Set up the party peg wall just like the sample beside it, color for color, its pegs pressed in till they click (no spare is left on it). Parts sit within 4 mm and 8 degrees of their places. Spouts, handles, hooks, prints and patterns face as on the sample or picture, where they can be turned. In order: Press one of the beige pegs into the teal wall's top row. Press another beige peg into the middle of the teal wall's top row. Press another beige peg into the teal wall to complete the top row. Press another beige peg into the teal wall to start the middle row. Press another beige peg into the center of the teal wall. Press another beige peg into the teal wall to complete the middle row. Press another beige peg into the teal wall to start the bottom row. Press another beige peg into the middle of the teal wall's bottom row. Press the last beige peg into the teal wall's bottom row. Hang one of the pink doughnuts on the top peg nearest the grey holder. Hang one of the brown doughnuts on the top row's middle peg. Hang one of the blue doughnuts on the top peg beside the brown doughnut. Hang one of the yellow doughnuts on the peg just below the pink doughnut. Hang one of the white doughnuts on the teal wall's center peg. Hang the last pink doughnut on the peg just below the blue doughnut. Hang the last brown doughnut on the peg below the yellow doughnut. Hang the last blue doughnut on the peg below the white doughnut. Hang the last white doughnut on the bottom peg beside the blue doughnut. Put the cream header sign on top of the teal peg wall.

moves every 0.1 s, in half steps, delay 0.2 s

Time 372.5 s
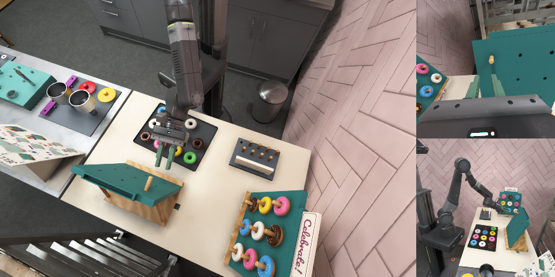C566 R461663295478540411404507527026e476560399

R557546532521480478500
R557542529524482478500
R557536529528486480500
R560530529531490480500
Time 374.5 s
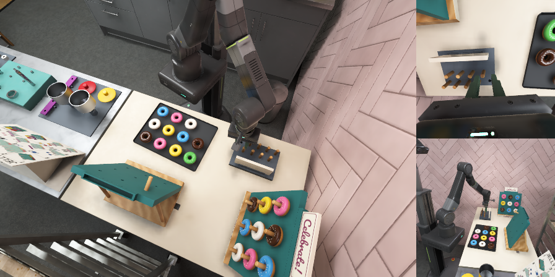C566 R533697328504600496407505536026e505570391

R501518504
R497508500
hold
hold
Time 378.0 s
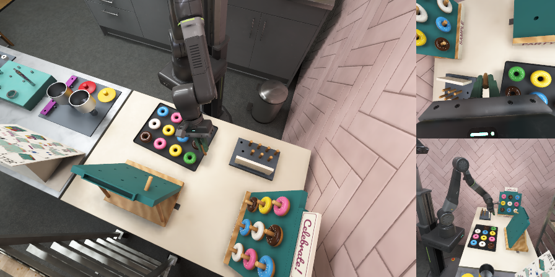C566 R490683317522586454408534519012e479559402

R421468482470508517500
R426468481468508518500
R426468481469510520500
R427466483471512521500
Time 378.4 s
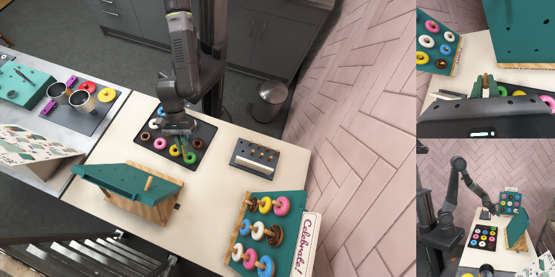C566 R472676313511573433406529516012e474558406

R427464483472512523500
R429462481475514523500
R430460480476516522500
R430456474479520522500
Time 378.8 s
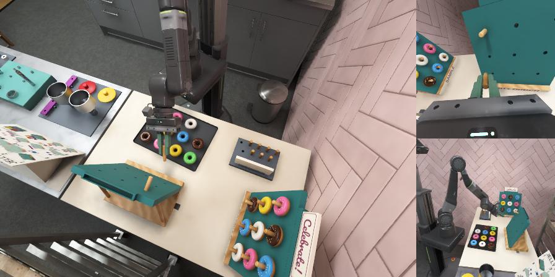C566 R456669308495557418403517518012e471557407

R432456470482522522500
R441464465485520519500
R451474461489516515500
R467490467
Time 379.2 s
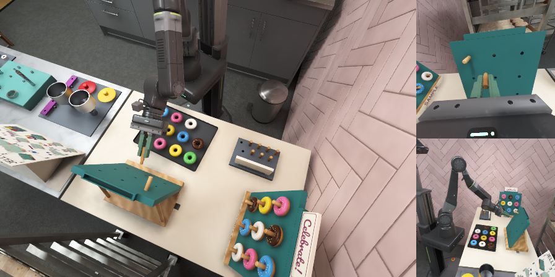C566 R441659303474541412405504530012e469558405

R483502478499502501500
R493502490
hold
hold
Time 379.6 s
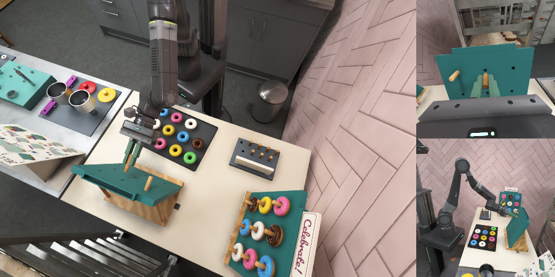C566 R433657295465535413407499537012e468560399

hold
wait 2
R503500503
hold
hold
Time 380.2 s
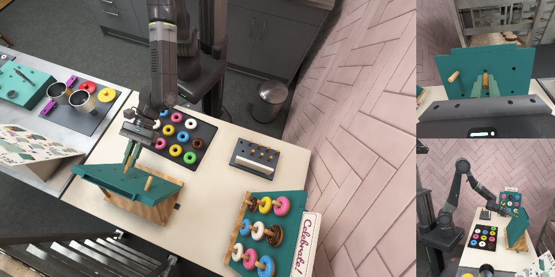C566 R433657295465535413407500537012e468560399

hold
R495502488
R488508475497502500500
R488508475
R494506484
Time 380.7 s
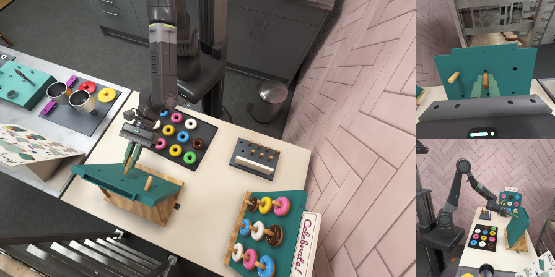C566 R432657293465534413407500537012e468561398

R495502491
R495502494
R497500497
hold
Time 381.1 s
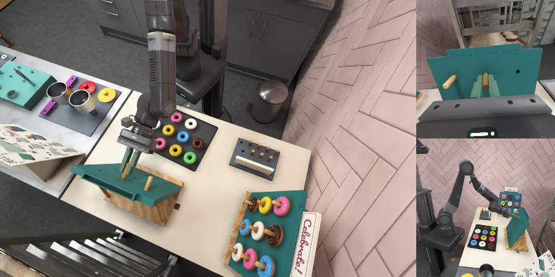C566 R431659289464534413407500538012e467563393

hold
R495502491
R494506484
R490508480
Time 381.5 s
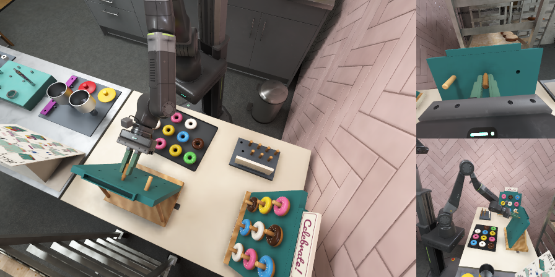C566 R431659289464534413407500538012e467563393

R491508478
R490508477
R492506483
R497500497
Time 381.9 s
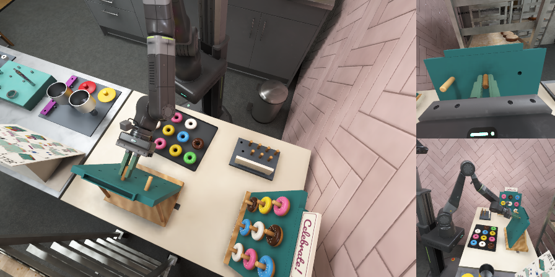C566 R430660287464534413407500538012e467564390

R500498506
R501496507
hold
hold
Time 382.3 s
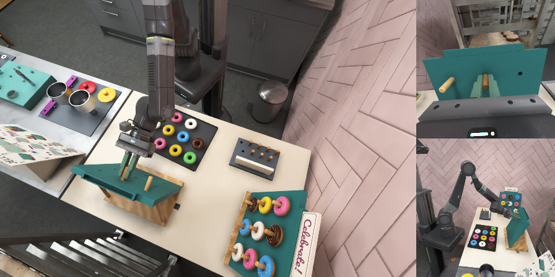C566 R430660286465534413407500538012e467564390

R500496506500500500514
hold
hold
hold
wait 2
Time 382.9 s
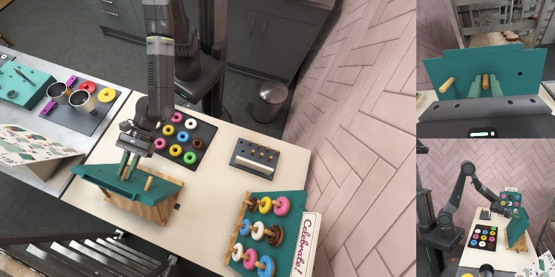C566 R430660287465534413407500538026e466564391

R506494519
R519482548
R537484567502494496500
R559506571508484488500
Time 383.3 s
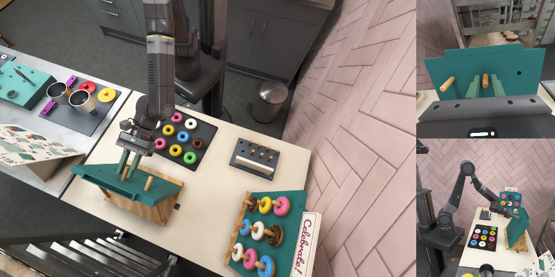C566 R430660288465534413407500538026e467563392

R572526558514480482500
R576538544518478478500
R574542533522478477500
R574540527522482477500
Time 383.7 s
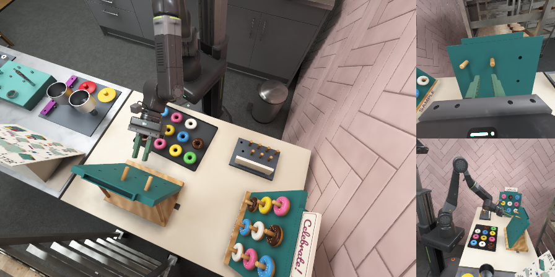C566 R443661302476541412404506529026e470558404

R575536526525484477500
R577532525528486477500
R578530523529488479500
R578528523529488479500
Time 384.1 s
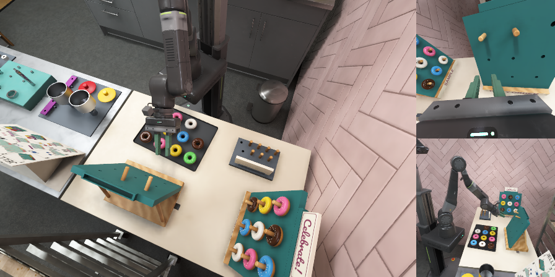C566 R459670308497558419403519517026e472557407

R581526526531490480500
R582524528532490482500
R586524529533490486500
R592526529536492489500
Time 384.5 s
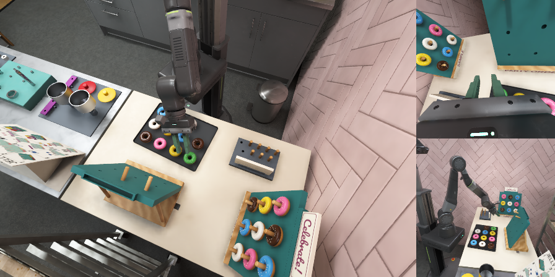C566 R477677313514574434406531515026e475558407

R598526533536496494500
R599524534534498499500
R600524535534500501500
R599524537532502506500
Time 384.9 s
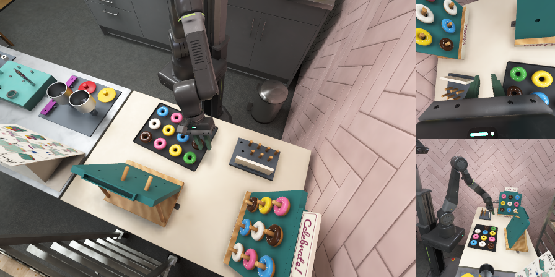C566 R497683320523587457408534519026e481559404

R596524537529504511500
R595524538526504514500
R593526539525506515500
R590532539523508517500
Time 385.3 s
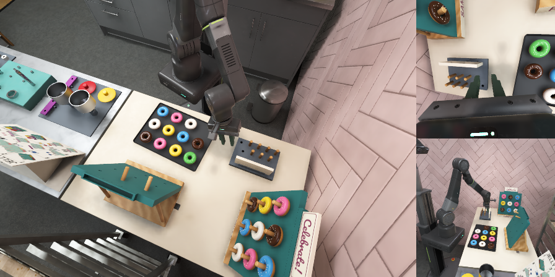C566 R519688327518596479407523528026e493563399

R579538533519506515500
R563544527515506513500
R539542519510504507500
R517532509
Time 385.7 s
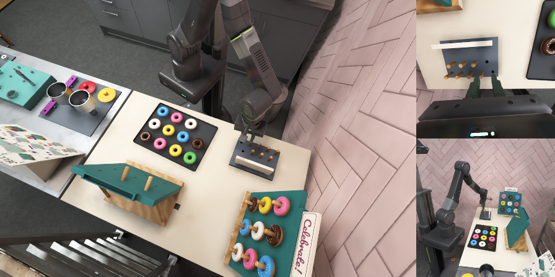C566 R539695335504600496407506535026e508570395

R501518504500500500500
R497508503
R497502500
hold
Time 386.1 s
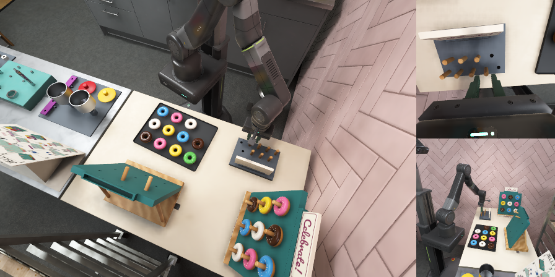C566 R545703337500600500407500537026e515574391

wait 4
R497498500
hold
hold
hold
